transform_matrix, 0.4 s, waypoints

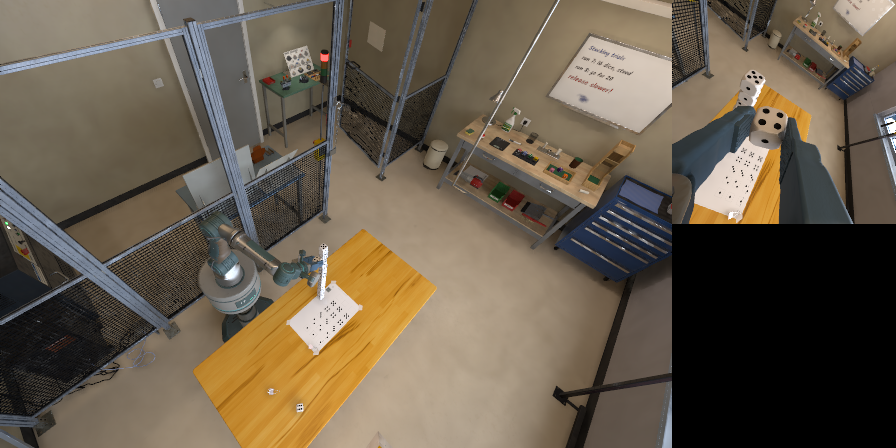R 498 294 724, 3 81 -58, 96 14 25, 37. Base. Camera 959 -202 1926, -38 48 -79, 72 69 8
matrix: -0.288 0.957 0.032 0.498 0.563 0.142 0.814 0.294 0.775 0.253 -0.580 0.724; gripper: 0.037
base: 0.000 0.000 0.000

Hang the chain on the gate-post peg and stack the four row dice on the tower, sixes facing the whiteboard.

matrix: -0.043 0.999 0.017 0.446 0.487 0.005 0.874 0.390 0.873 0.046 -0.486 0.762; gripper: 0.033
